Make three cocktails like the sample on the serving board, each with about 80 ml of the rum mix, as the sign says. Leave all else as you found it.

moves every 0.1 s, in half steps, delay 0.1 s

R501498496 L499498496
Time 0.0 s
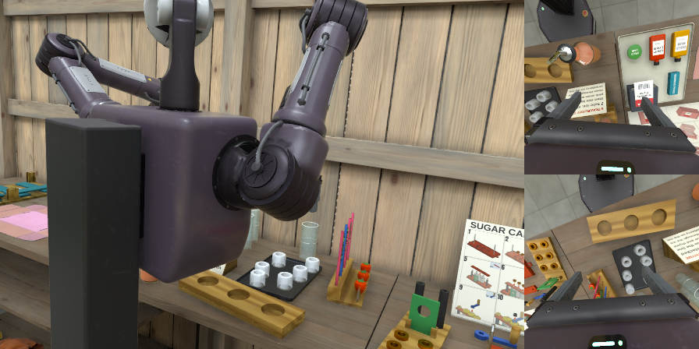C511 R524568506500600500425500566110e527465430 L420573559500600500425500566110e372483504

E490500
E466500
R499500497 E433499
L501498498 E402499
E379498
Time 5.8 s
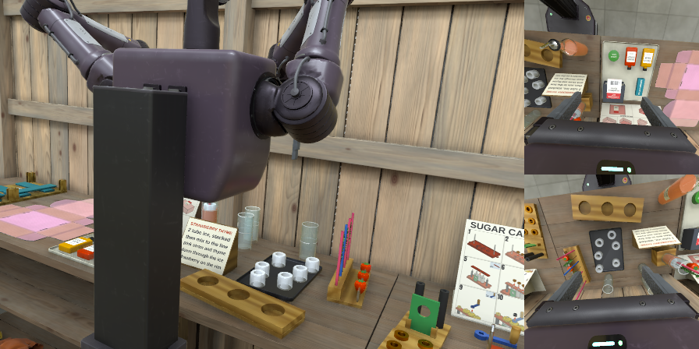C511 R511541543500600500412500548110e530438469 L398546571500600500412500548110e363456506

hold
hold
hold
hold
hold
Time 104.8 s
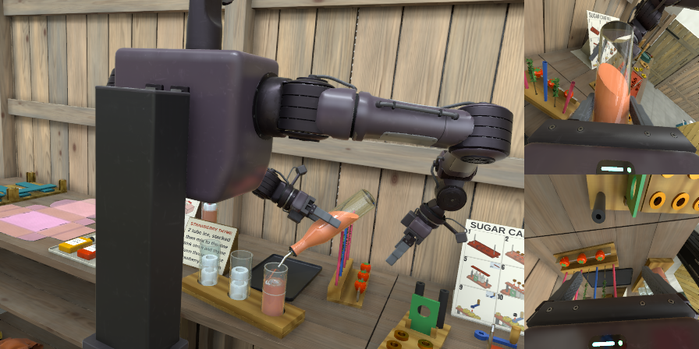C511 R593596503456586525452501412109e593506423 L554579502588544481502458409059e427533554

L525542509489500533500
L520544507489500533500
L514546504489500533500
L508548502490500535500
L505548502489500533500
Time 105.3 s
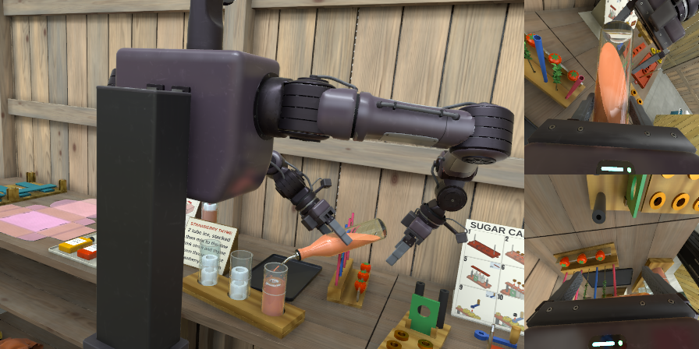C511 R594596503456586525452500412109e593506423 L561593504569568475517451415059e442530552

L499550498489500533500
L493548495489500533500
L487544493489500533500
L485534492489500531500
L483490493494500522500
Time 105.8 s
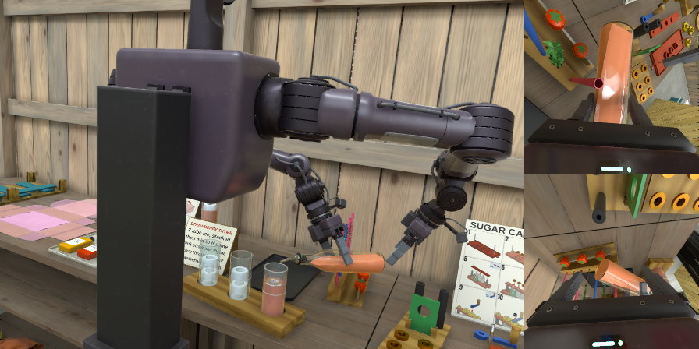C511 R594596503456586525452500412109e593506423 L560607503543584466534450420059e458530544

L480442497498498513500
L478408501
L475396504502500499500e487450527
L471394513e479448529
L463402524502500499500e471454530
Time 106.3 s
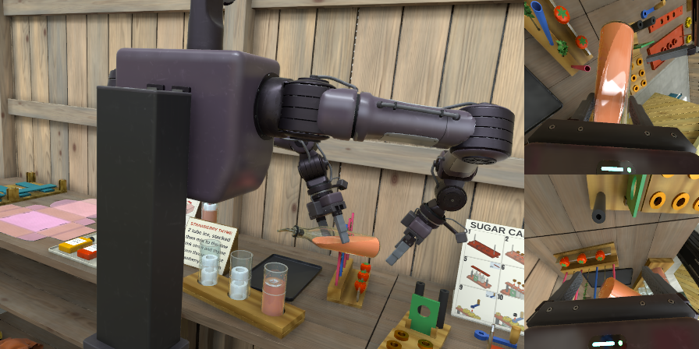C511 R593596503456586525452500412109e593506423 L555588504535587465539452422059e459521547

L449424544504498500500e456460533
L435452560509496500500
R496498500 L425490568514490501500
L421526563520488503500
L436560553522488506500
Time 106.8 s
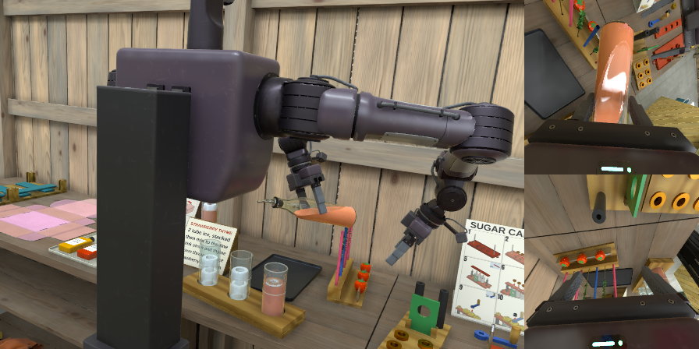C511 R593596503456586525452500412109e593506423 L539577518536590475545460420059e445512556

L457584542521488509500
L474596532517490511500
L487596527515492510500
L495586525515492506500
L499564523517494498500
